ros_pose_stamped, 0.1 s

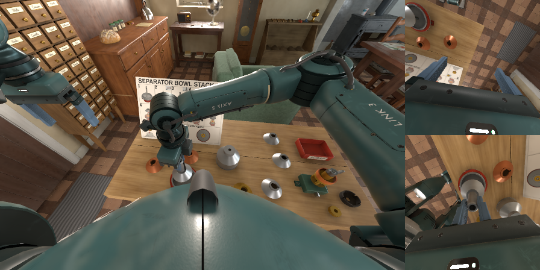R 316 74 181, 0 0 -100, 98 -20 0, 23. L 368 354 315, 0 0 -100, 0 100 0, 110. Base. Head 0 50. Camera 106 0 569, 64 0 -77, 0 -100 0
right_pose: {position: {x: 0.3159, y: 0.0738, z: 0.1812}, orientation: {x: -0.776, y: -0.631, z: 0.002, w: 0.001}}
right_gripper: {position: 0.0227}
left_pose: {position: {x: 0.3682, y: 0.3540, z: 0.3148}, orientation: {x: 0.000, y: 1.000, z: 0.000, w: 0.000}}
left_gripper: {position: 0.1100}
base: {forward: 0.0000, left: 0.0000, turn_left: 0.000}
head: {pan: 0.001, tilt: 0.874}

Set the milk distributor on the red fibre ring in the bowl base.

right_pose: {position: {x: 0.3161, y: 0.0739, z: 0.1472}, orientation: {x: -0.776, y: -0.631, z: 0.001, w: 0.001}}
right_gripper: {position: 0.0138}
left_pose: {position: {x: 0.3682, y: 0.3540, z: 0.3149}, orientation: {x: 0.000, y: 1.000, z: 0.000, w: 0.000}}
base: {forward: -0.0002, left: -0.0002, turn_left: 0.000}
